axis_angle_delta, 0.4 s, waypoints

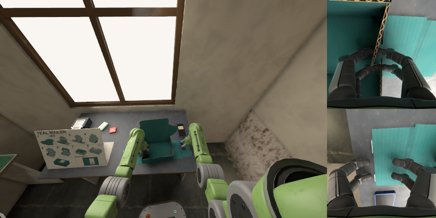R 500 -268 6, 0 9 -100, -1 100 9, 44, tips 19 -30 131, 18 30 130, -18 30 131, -18 -30 130. L 506 97 12, -1 -1 -100, 0 100 -1, 0, tips 21 -5 134, 18 -21 141, -18 -7 129, -18 8 129. Base. Camera 111 -13 868, 70 -10 -70, -14 -99 0

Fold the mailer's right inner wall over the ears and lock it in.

right position: -0.5 0.5 -1.1; rotation: 0.90 0.12 -0.43 2.3; gripper: 4.4; thumb: 0.0 0.0 0.0; index: 0.0 0.0 0.0; middle: 0.0 0.0 0.0; ring: 0.0 0.1 0.1
left position: -0.5 0.3 -1.1; rotation: 0.84 0.53 -0.08 1.0; thumb: 0.0 -0.9 -0.8; index: 0.0 1.3 -0.2; middle: 0.0 0.7 -0.3; ring: 0.0 -0.7 -0.3
base: 0.0 0.0 0.0
